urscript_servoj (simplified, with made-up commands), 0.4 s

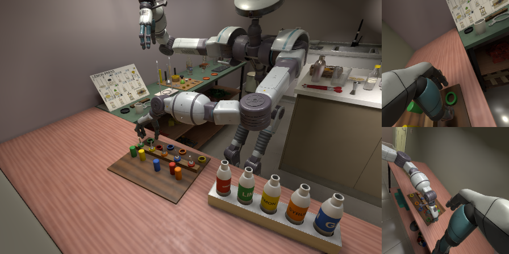R joints 96 73 -31 114 105 -95 2, 538 -363 516, 0 0 -100, 74 68 0, 119, tips 21 -14 152, 30 130 154, 6 130 155. L joints 96 15 -90 88 64 -50 18, 711 -215 59, 0 1 -100, -51 86 0, 63, tips 22 -17 153, 34 -100 155, 9 -100 154. Torso joints 491. Base. Camera 1130 661 677, -55 -66 -52, -75 66 -4
right: servoj([1.6759, 1.2667, -0.5351, 1.9930, 1.8292, -1.6601, 0.0398])
right: rq_move(0)
right: set_thumb([0.021, -0.014, 0.152])
right: set_index([0.030, 0.130, 0.154])
right: set_middle([0.006, 0.130, 0.155])
left: servoj([1.6769, 0.2696, -1.5651, 1.5370, 1.1219, -0.8775, 0.3106])
left: rq_move(121)
left: set_thumb([0.022, -0.017, 0.153])
left: set_index([0.034, -0.100, 0.155])
left: set_middle([0.009, -0.100, 0.154])
set_torso([0.491])
set_base([0.000, 0.000, 0.0000])

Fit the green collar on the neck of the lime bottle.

right: servoj([1.6703, 1.2687, -0.5364, 1.9936, 1.8289, -1.6563, 0.0379])
left: servoj([1.6526, 0.2613, -1.5828, 1.5169, 1.1011, -0.8503, 0.3118])
left: rq_move(120)
set_torso([0.492])
